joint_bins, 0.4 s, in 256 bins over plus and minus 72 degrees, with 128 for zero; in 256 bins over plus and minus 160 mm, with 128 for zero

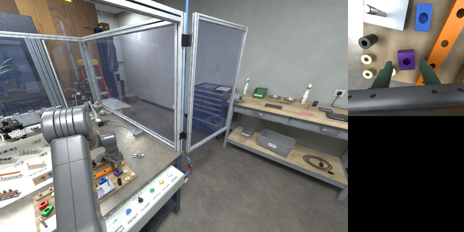R joints 22 51 72 0 57 51, 569 -278 59, -1 0 -100, 95 30 0, 52. Torso joints 432. Base. Camera -106 -70 707, 61 -67 -42, -74 -67 0

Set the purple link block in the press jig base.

128 128 128 129 127 127 121 128 128 128 128
